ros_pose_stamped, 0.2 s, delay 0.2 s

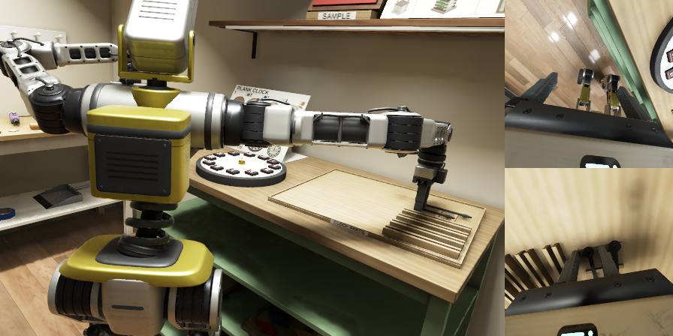R 209 -706 30, 0 0 -100, 79 -61 0, 36. L 360 162 171, 0 0 -100, 0 -100 0, 110. Base. Camera -744 -204 388, 96 -2 -29, 1 -100 8
right_pose: {position: {x: 0.2086, y: -0.7063, z: 0.0300}, orientation: {x: -0.898, y: -0.439, z: 0.001, w: 0.001}}
right_gripper: {position: 0.0358}
left_pose: {position: {x: 0.3600, y: 0.1623, z: 0.1711}, orientation: {x: 1.000, y: 0.001, z: 0.000, w: 0.000}}
left_gripper: {position: 0.1100}
base: {forward: 0.0000, left: 0.0000, turn_left: 0.000}

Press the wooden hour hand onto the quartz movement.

right_pose: {position: {x: 0.2082, y: -0.7061, z: 0.0290}, orientation: {x: -0.899, y: -0.439, z: 0.001, w: 0.001}}
right_gripper: {position: 0.0000}
left_pose: {position: {x: 0.3600, y: 0.1624, z: 0.1711}, orientation: {x: 1.000, y: 0.001, z: 0.000, w: 0.000}}
